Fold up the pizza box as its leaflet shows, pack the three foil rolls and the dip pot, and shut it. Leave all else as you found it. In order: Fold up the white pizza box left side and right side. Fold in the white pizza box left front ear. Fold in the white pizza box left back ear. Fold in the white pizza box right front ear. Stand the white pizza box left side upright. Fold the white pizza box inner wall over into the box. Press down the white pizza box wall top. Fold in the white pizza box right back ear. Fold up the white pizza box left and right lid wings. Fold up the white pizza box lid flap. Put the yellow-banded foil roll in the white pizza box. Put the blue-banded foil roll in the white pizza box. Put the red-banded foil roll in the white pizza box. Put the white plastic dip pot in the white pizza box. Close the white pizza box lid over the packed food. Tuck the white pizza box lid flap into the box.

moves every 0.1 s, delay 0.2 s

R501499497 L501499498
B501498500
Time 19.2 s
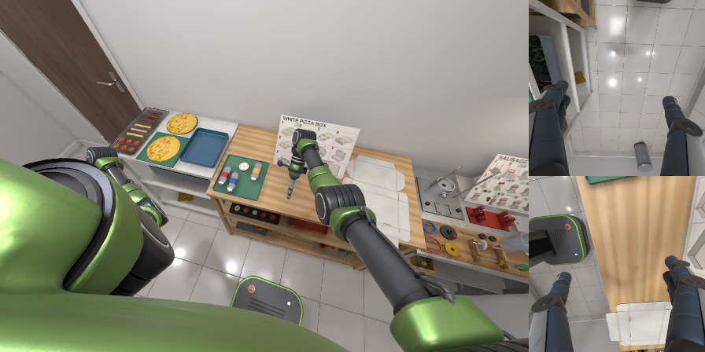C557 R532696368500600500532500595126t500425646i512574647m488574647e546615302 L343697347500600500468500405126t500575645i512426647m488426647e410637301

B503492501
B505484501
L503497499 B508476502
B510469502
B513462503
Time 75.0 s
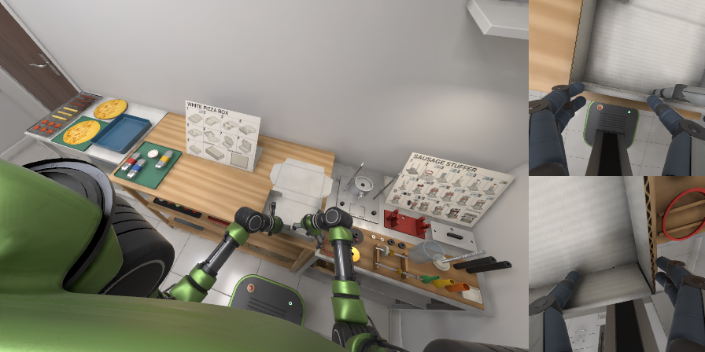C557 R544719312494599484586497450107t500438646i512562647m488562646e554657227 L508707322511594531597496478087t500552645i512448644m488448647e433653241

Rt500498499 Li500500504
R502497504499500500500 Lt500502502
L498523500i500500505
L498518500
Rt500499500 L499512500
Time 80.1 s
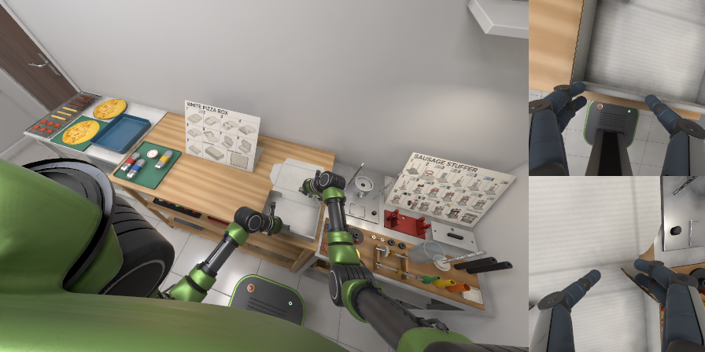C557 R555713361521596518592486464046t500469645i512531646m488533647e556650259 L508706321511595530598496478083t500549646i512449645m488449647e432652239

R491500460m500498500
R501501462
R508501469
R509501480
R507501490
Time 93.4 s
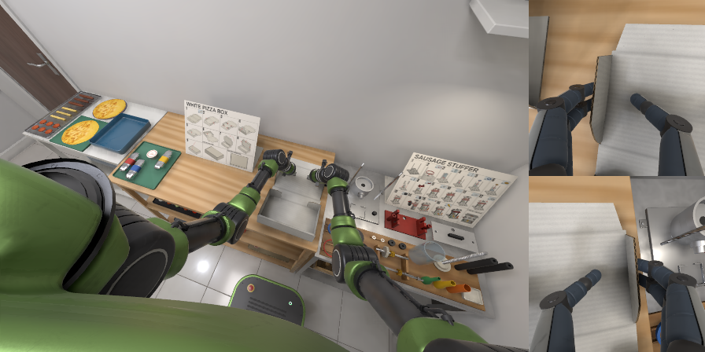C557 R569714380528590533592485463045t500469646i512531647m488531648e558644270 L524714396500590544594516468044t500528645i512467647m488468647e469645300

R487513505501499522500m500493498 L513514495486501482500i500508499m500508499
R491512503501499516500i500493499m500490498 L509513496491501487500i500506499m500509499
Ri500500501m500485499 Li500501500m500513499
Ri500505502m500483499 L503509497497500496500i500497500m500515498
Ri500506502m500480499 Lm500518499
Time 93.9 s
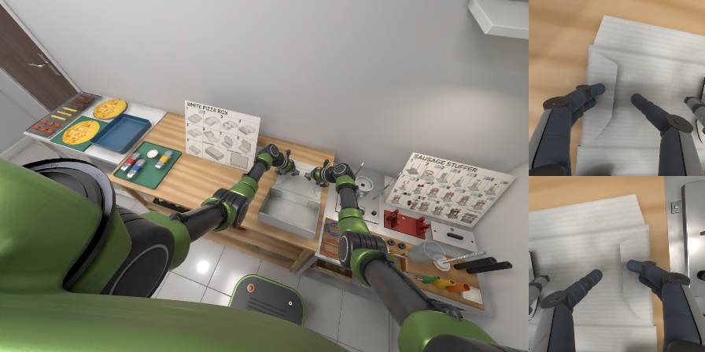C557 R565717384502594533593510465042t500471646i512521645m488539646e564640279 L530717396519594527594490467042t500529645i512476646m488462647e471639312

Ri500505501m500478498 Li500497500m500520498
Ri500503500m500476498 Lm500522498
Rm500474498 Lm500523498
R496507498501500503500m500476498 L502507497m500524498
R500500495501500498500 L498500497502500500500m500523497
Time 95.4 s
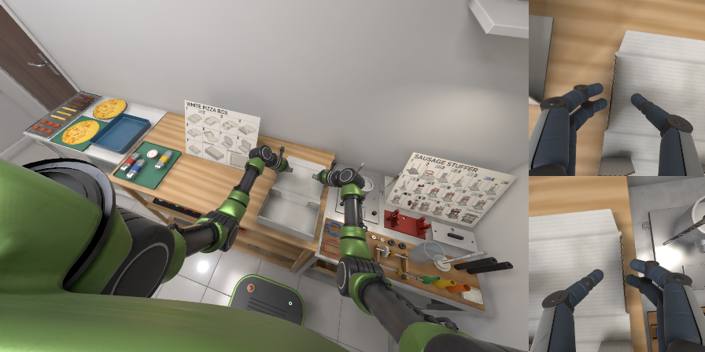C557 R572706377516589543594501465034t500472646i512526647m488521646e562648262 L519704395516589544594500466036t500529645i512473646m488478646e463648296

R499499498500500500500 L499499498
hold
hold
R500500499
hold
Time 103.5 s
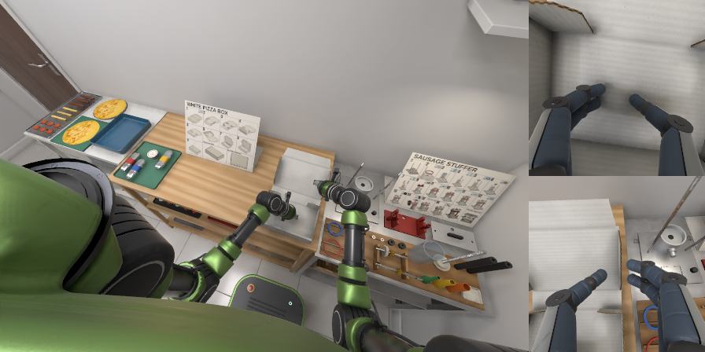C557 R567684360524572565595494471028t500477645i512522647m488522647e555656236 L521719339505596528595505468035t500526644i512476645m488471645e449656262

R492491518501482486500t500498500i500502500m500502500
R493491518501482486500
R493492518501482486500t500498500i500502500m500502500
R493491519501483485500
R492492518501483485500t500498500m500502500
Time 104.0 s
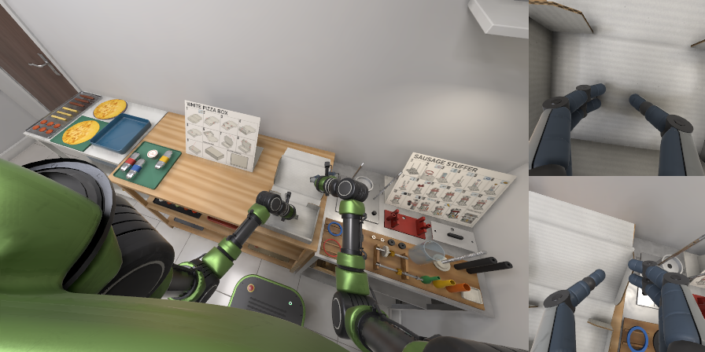C557 R564680367521567572597475495032t500475645i512524647m488524647e556655243 L521719338505596528595505468035t500526644i512476645m488471645e449656261

R492491518501483485500m500501500
R492491518501483486500i500502500m500502500
R493491518501483486500t500499500m500501500
R493491518501483486500t500498500m500502500
R493491518501482486500
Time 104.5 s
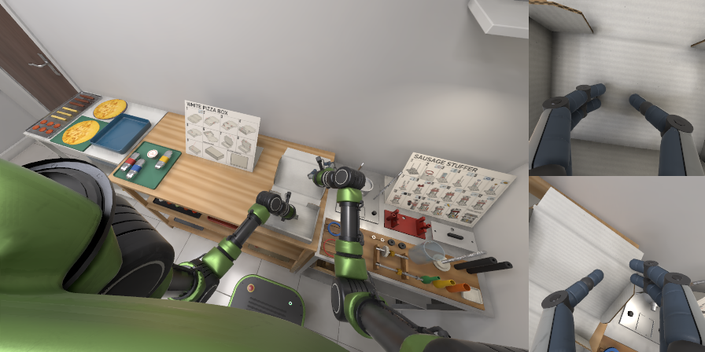C557 R561676375516561577587455518037t500473645i512526647m488526647e557653252 L521719338505596528595505468035t500526644i512476645m488471645e449656261

R493491517501483486500t500499500
R495493512501488490500
hold
R499499502
hold
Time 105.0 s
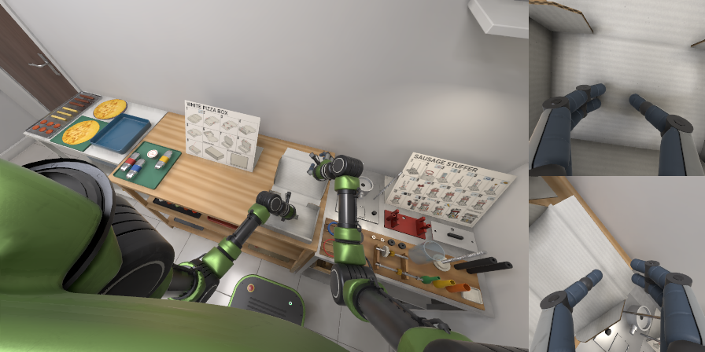C557 R558672382509557581570439536040t500471645i512527647m488528647e557650260 L521719338505596528595505468035t500526644i512476645m488471645e449656261

hold
hold
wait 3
R504505508495497505500
R507510516490493510500
R511513523487491514500
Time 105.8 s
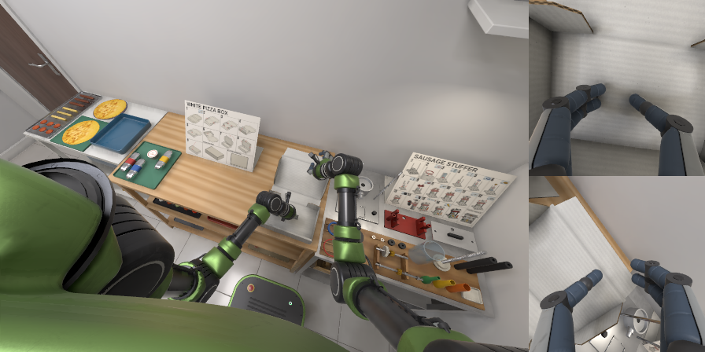C557 R558672383508557582569438537040t500471645i512527647m488528647e557650261 L521719338505596528595505468035t500526644i512476645m488471645e449656261

R512514525486490515500
R512514525485489516500
R511513524486490515500
R509511518488492513500
R505510510492495508500
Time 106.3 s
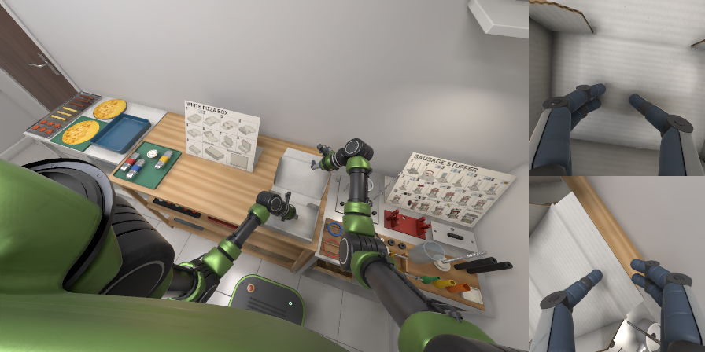C557 R562678392485571569573461556040t500471645i512527647m488528647e564640277 L521719338505596528595505468035t500526644i512476645m488471645e449656261

R499513498497499502500
R494517489502502496500
R491514485506506491500
R491507487510508487500
R492501490512510485500
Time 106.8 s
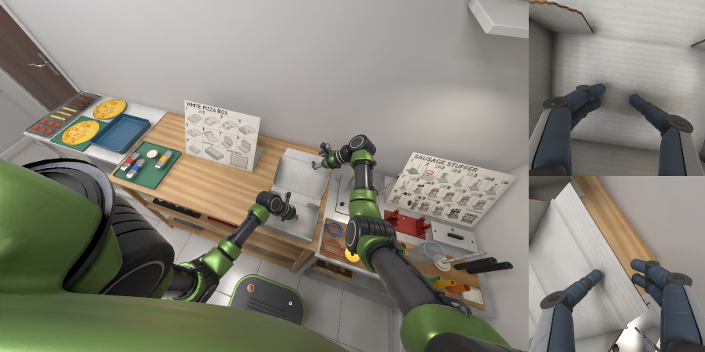C557 R562684393478574563573469561040t500471645i512527647m488528647e568633286 L521719338505596528595505468035t500526644i512476645m488471645e449656261

R493499491514511484500
R493499491514511484500m500497499
R492499490515511484500m500496499
R492500488516511484500m500495499
R492502487517511484500m500494499
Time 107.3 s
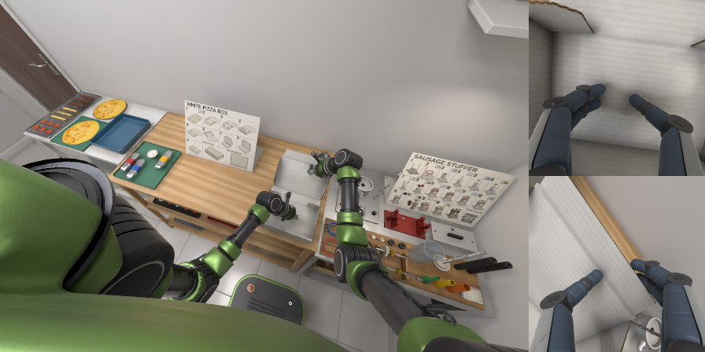C557 R560684390503564577571445544041t500471645i512527647m488532647e560645271 L521719338505596528595505468035t500526644i512476645m488471645e449656261

R492503486517511485500t500499501m500493498
R492503485517511485500m500492498
R493505485517511485500m500491498
R493507484516511485500m500491498
R492510483514511486500
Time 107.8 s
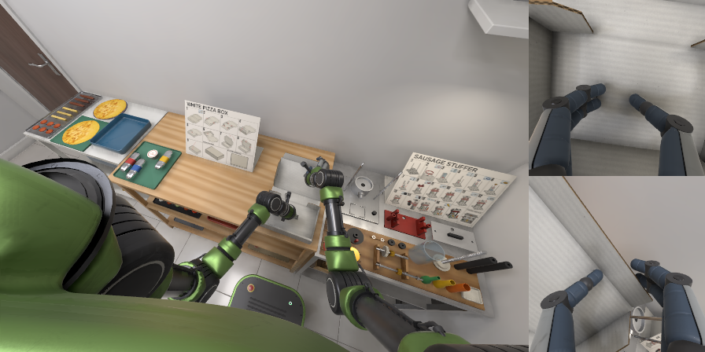C557 R558684385527542587562423519040t500472645i512527647m488531647e554652255 L521719338505596528595505468035t500526644i512476645m488471645e449656261

R491513482511510489500t500498501m500490498
R491516481504503496500t500498501
R493517482497497503500m500489498
R495514485492493508500
R497512489491492509500t500501499m500488497
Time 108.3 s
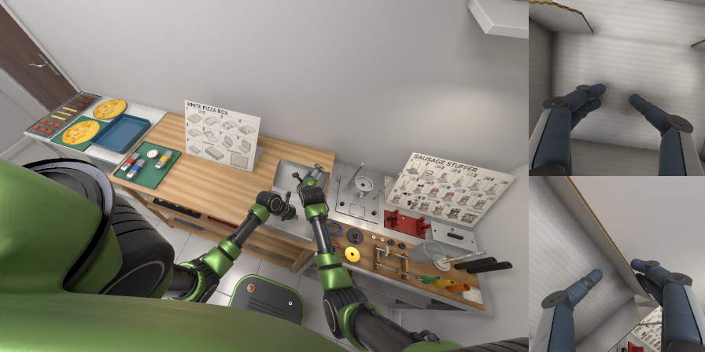C557 R555687378541524588551414500042t500470646i512527647m488531647e551655245 L521719339505596528595505468035t500526644i512476645m488471645e449656261

R498508493494494507500
R499504498496497504500m500488497
R502494506497500502500m500488497
R504484514496501501500
R507481519492499504500m500489497
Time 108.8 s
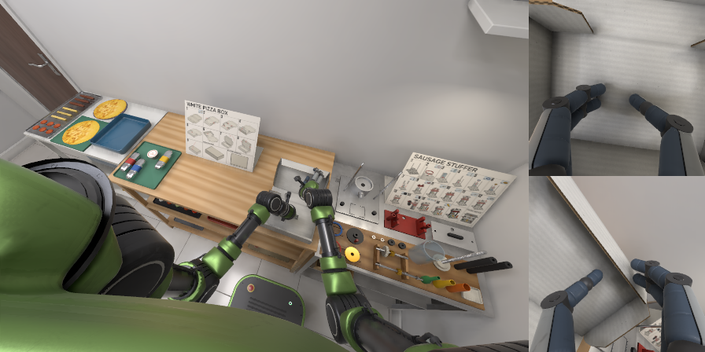C557 R554690375531535588557419512040t500471645i512527647m488529647e552655242 L521719339505596528595505468035t500526644i512476645m488471645e449656261

R508483519488496509500
R508486518485493512500
R507488517484491514500m500497499
R506487514485492513500m500499500
R505485512487493511500m500501501
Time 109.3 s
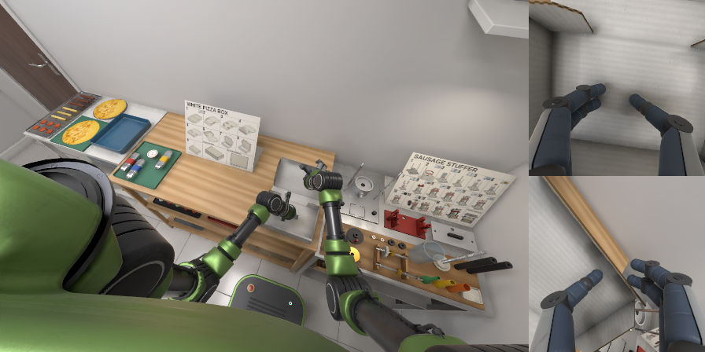C557 R557684382523550584564428525036t500471645i512527647m488521644e553653252 L521719338505596528595505468035t500526644i512476645m488471645e449656261

R505478507488494511500m500503501
R505472502489496511500t500498500i500502500m500507502
R507474491491503512500m500507501
R509482479493510513500t500498500m500507501
R511490470494515513500i500502499
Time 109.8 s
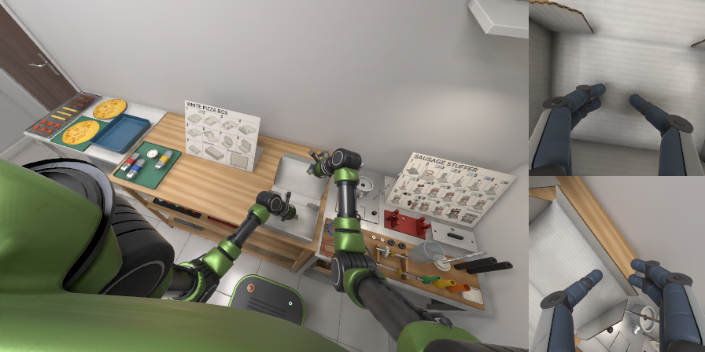C557 R559676385506567574572446543039t500471645i512528647m488524646e558647266 L521719338505596528595505468035t500526644i512476645m488471645e449656261

R511494466494518513500t500498500m500504500 L497508498
R511496466494519513500i500502500 L496497499500501500500
R512496466494519513500t500498500i500502500m500503500 L494482499500502500500
R512496465494519513500t500498500i500502500 L494462500500502500500m500503501
R511495464495519513500t500498500i500503500m500502500 L495446502t500500501
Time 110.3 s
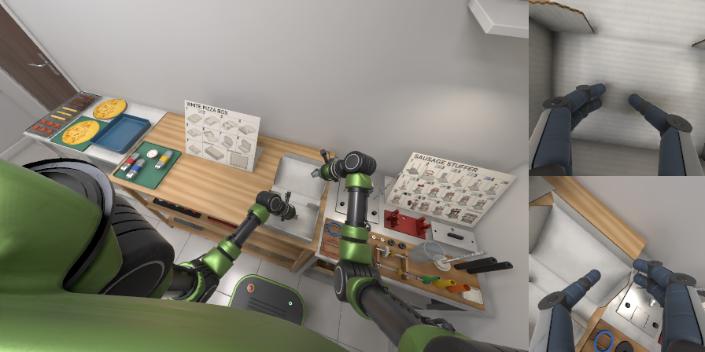C557 R563672372509575566589464529046t500468645i512531646m488531646e559649260 L521718338504596527594505467032t500524644i512476645m488473645e449656261

R511495463495519513500t500498500i500502500 L491451504501501500500t500502501i500499501m500500501
R512496463495519513500t500497500i500502500m500502500 L486463510502500499500t500506501i500495501m500497501
R512496464494519513500t500498500i500502500 L476473519504500498500t500509501i500493501m500494501
R512496465494519513500t500498500i500502500m500503500 L467476528505500497500t500506501i500495501m500496501
R512496466495518513500i500502500 L460477534506501497500t500507500i500493500m500494500
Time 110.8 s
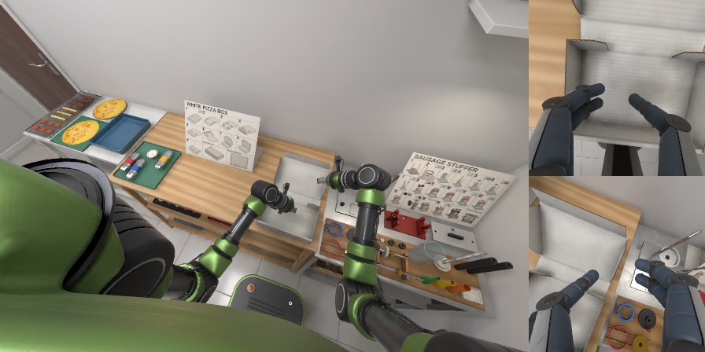C557 R568671357511581557599484504051t500465645i512533646m488533646e559653249 L517701340506596529594504466036t500526645i512474646m488473646e448656260

R510497468495517512500 L457477536507501497500t500504500i500496500m500496500
R507497478497512508500 L456477536507501497500t500507500i500493500m500494500
R503498488 L457477536507500497500t500503500i500496500m500497500
L457477536507500497500t500506500i500493500m500494500
L457477536507500497500t500503500i500496500m500496500
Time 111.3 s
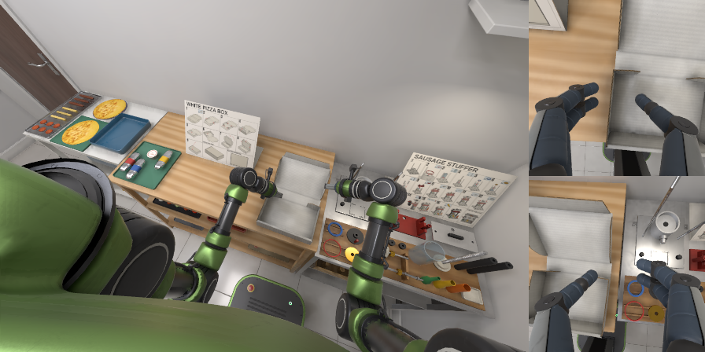C557 R572669345509586550599499483054t500464645i512535646m488535646e558655239 L502692353511593536594503465051t500535645i512467647m488466647e449656260

L457477536507500497500t500507500i500494500m500493500
R500500499 L457477536506500497500t500504500i500497500m500496500
L457477535506500497500t500507500i500494500m500493500
L457477535506501497500t500503500i500496500m500496500
L458477534507501497500t500506500i500493500m500494500
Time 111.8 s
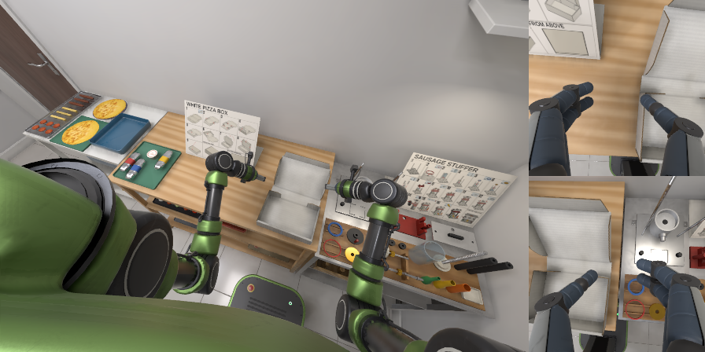C557 R573669344509587549598500481054t500464645i512535646m488536646e558655238 L483682370516588545594501465067t500543645i512459647m488459647e450656267

L461479532506500497500
L473485522504500498500
Li500499500
hold
L499499499
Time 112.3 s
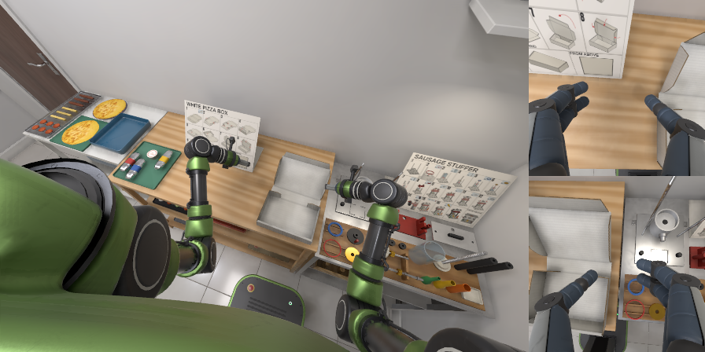C557 R573669344509587549598500481054t500464645i512535646m488536646e558655238 L468673384520583551593499464079t500549645i512452647m488453647e448655279

L500499499
hold
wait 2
R500499498
R501499498
hold
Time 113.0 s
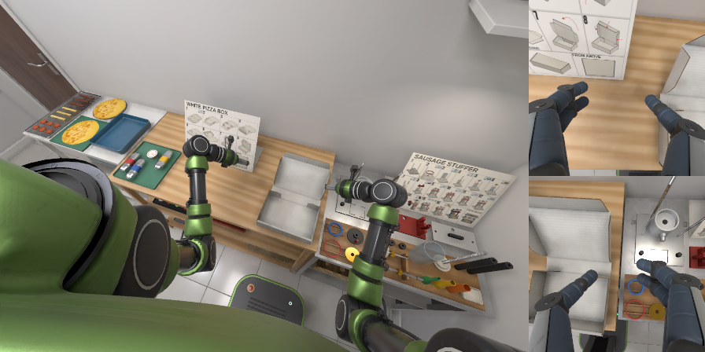C557 R573669344509587549598500481054t500464645i512535646m488536646e558655238 L468673384520583552593500464080t500549645i512452647m488452647e447654280

hold
hold
hold
B500506500
B499516500
B499527500
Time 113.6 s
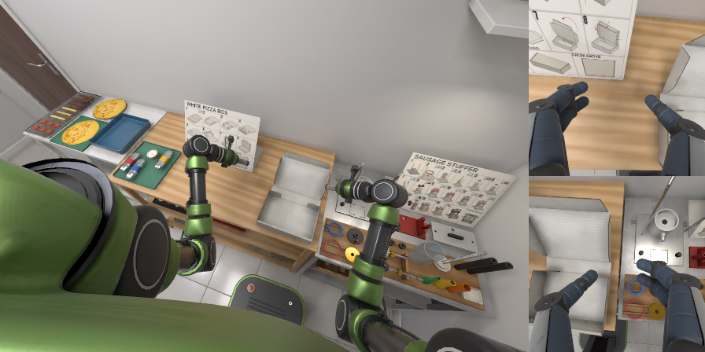C557 R573669344509587549598500481054t500464645i512535646m488536646e558655238 L467673384520583552593500464080t500549645i512452647m488452647e447654280

B499537500
B499546500
B498553500
B498558500
B498561500
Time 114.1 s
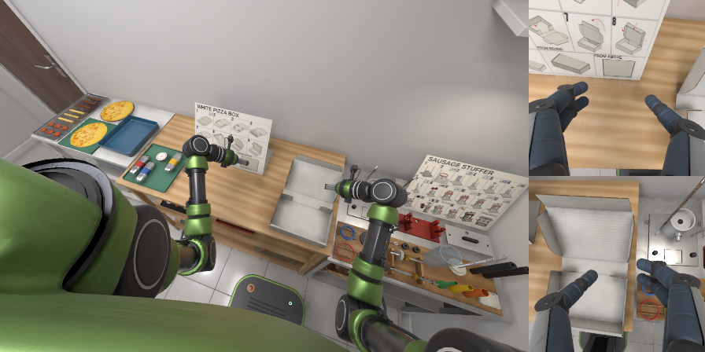C557 R572669344509587549598500481054t500464645i512535646m488536646e560655238 L467673384520583552593500464080t500549645i512452647m488452647e449654279

B498561500
B498559500
B498555500
B498549500
B498542500
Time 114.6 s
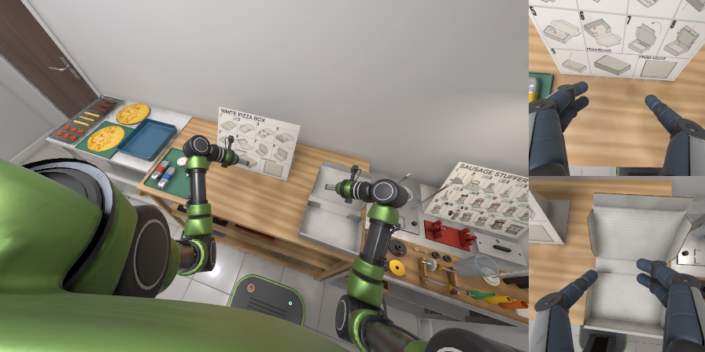C557 R573669344509587549598500481054t500464645i512535646m488536646e559655238 L468673384520583552593500464080t500549645i512452647m488452647e448654280

B499533499
B500522499
B500511500
hold
hold
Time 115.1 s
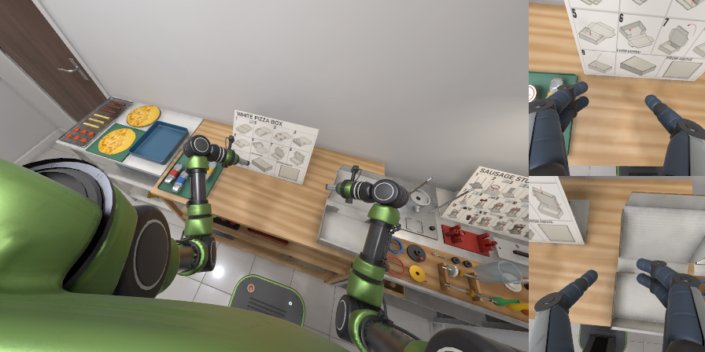C557 R574669343510587549598500481054t500464645i512535646m488536646e561655237 L469673384521583552593499464080t500549645i512452647m488452647e450654279

hold
hold
hold
hold
hold
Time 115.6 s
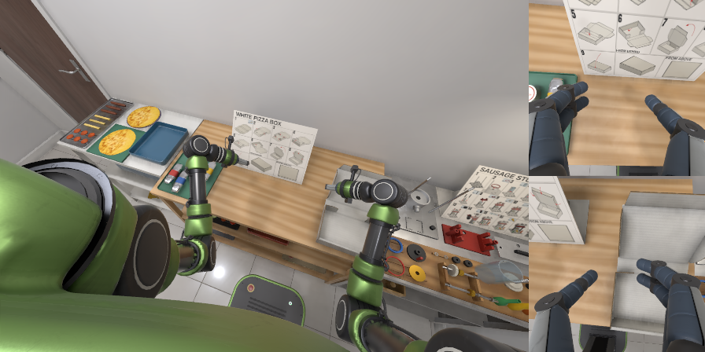C557 R572669344509587549598500481054t500464645i512535646m488536646e557655239 L467673384520583552593500464080t500549645i512452647m488452647e446654280

hold
hold
R515504494501501500500t500496500i500503500m500503500 L486508505497499503500t500499500
R529508489501502500500t500495500i500504500m500504500 L470517512493498505500t500494500i500504500m500503500
R540512486501503500500t500494500i500506500m500505500 L457524517490498507500t500496500i500503500
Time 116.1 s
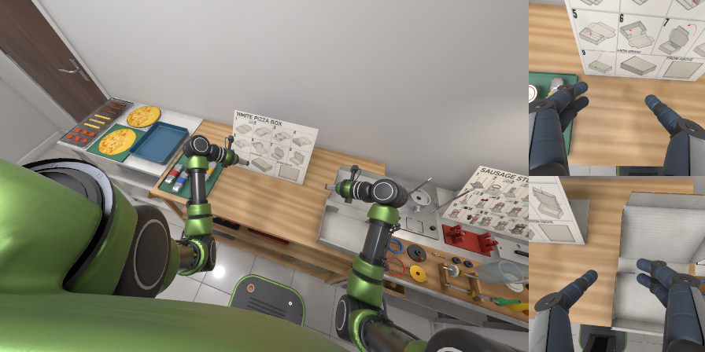C557 R573669344509587549598500481055t500464645i512535646m488536646e558655238 L467673384520583552593500464080t500549645i512452647m488452647e447654280

R543512485i500504500 L453526519489498508500t500495500i500505500m500504500
R544513485501503499500t500495500i500506500m500505500 L453526519489497509500t500496500i500505500m500504500
R544513484501503499500i500504500 L453526519489497509500t500495500i500505500m500505500
R545513484501503499500t500494500i500506500m500506500 L453526518489497509500t500496500i500505500
R545513484501503499500t500497500i500503500 L453526518489497509500t500495500i500505500m500505500
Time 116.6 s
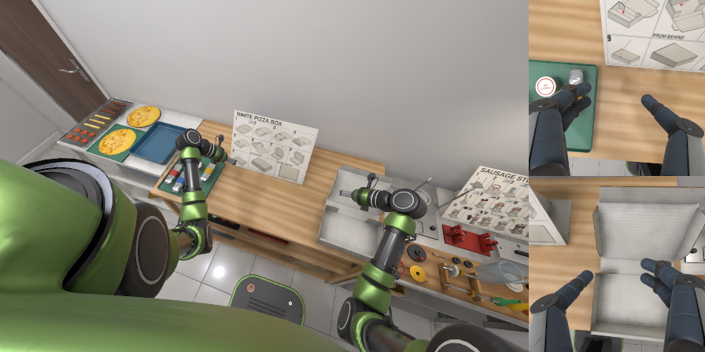C557 R590674338511586550597500478068t500457645i512542646m488542646e560656236 L450684391510591540594505467069t500543645i512458647m488457647e444651291

R545512485501503500500t500494500i500506500m500506500 L454526518489497509500t500496500i500505500m500505500
R544513485501503500500t500497500i500504500 L455526518489497509500t500495500i500505500m500505500
R544513485501503499500t500494500i500507500m500506500 L457524517490498508500i500504500m500505500
R544513484501503499500t500497500i500503500m500503500 L462521515491498507500t500494499i500504499m500504499
R544512484501503499500t500494500i500506500m500506500 L474513509494499505500t500499500i500502500m500503500
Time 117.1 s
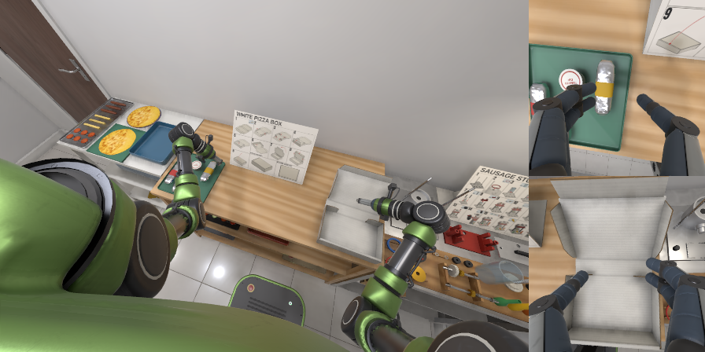C557 R608680332513585551596501474081t500450645i512549647m488549646e563655236 L430696399497597524595511469056t500536645i512464647m488463647e437644306

R545512484501504500500t500497500i500503500m500504500
R545512484t500493500i500507500m500507500
R545513484501503499500t500497500i500503500m500503500 L500499499
R545513484501503499500t500493500i500507500m500507500
R545513484501503499500t500496500i500504500m500504500
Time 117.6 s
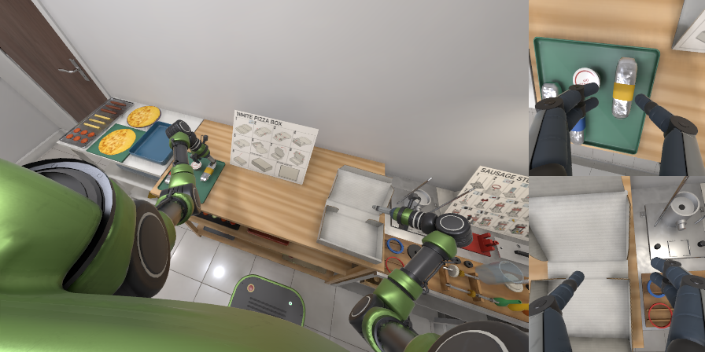C557 R627685326516584552595501470096t500443646i512556647m488556646e569654237 L422700403491598518594514469051t500534645i512467647m488467647e433637315

R544512485501504499500t500493500i500507500m500507500
R543512485t500496500i500504500m500504500
R540511486500503499500t500495500i500506500m500505500
R535510487500503500500t500497500
R523506491
